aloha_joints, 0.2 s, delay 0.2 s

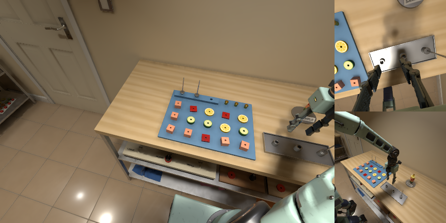R joints 45 29 20 101 -13 52 -20, 462 -244 135, 1 -1 -100, 2 -100 1, 54. Torso joints 389. Base. Camera -7 156 659, 60 18 -78, 28 -96 0
[0.780, 0.508, 0.348, 1.758, -0.220, 0.904, -0.358, 0.39, 0.389, 0.000, 0.000, 0.000]

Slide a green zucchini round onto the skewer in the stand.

[0.628, 0.500, 0.379, 1.917, -0.263, 0.766, -0.123, 0.39, 0.389, 0.000, 0.000, 0.000]
